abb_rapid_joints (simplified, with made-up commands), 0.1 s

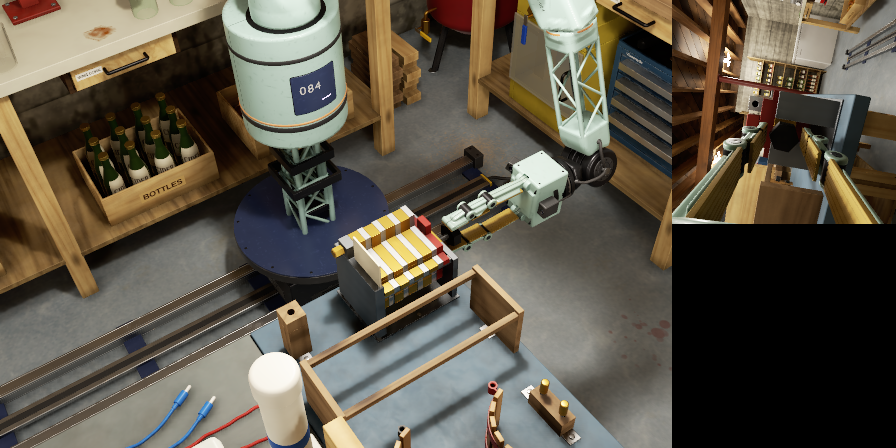R joints -21 72 92 -69 96 -107, 776 -49 95, -1 -100 0, -4 0 -100, 57. Torso joints 153. Base. Camera 1597 -715 1227, -62 31 -72, 52 85 -8
MoveAbsJ [-21.2,72.2,92.2,-69.2,95.6,-107.0], v10, fine, tool0;
g_MoveTo 57.0;
Set_torso [153.1];
Set_base [0.0,0.0,0.0];

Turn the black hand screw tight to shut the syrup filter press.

MoveAbsJ [-21.2,72.5,92.1,-69.3,96.0,-128.0], v20, fine, tool0;
g_MoveTo 30.0;
Set_base [0.0,0.1,0.0];
